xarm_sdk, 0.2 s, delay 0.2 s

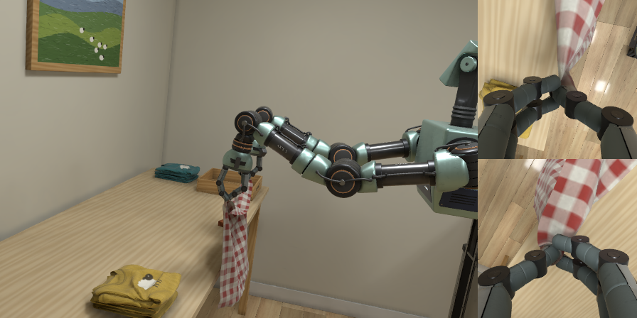R 705 -159 261, 13 0 -99, 78 62 10, 0, tips 0 -7 143, 12 3 145, -12 4 144. L 707 158 267, 14 0 -99, -98 -14 -14, 0, tips 0 4 142, 12 -5 145, -12 -4 144. Base. Camera 466 1449 646, 17 -97 -19, -97 -19 12
right.set_servo_cartesian([705.4, -158.7, 261.3, 174.0, 4.8, 127.7])
right.set_gripper_position(0)
right.move_thumb(0.0, -6.8, 142.7)
right.move_index(11.5, 3.0, 144.8)
right.move_middle(-11.5, 4.3, 144.4)
left.set_servo_cartesian([706.5, 157.8, 267.1, -172.0, -1.0, -82.1])
left.set_gripper_position(0)
left.move_thumb(0.0, 3.8, 142.4)
left.move_index(11.5, -4.8, 144.8)
left.move_middle(-11.5, -4.0, 144.0)
base.move(0.0, 0.0, 0.0)

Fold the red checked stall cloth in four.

right.set_servo_cartesian([704.8, -159.0, 261.2, 174.0, 4.8, 127.7])
right.move_thumb(0.0, 11.7, 132.3)
right.move_index(11.5, -12.4, 136.7)
right.move_middle(-11.5, -10.3, 137.0)
left.set_servo_cartesian([706.0, 157.6, 267.0, -172.0, -1.0, -82.1])
left.move_thumb(0.0, -13.8, 132.0)
left.move_index(11.5, 10.0, 137.2)
left.move_middle(-11.5, 9.9, 136.9)
base.move(90.7, 0.0, -0.2)
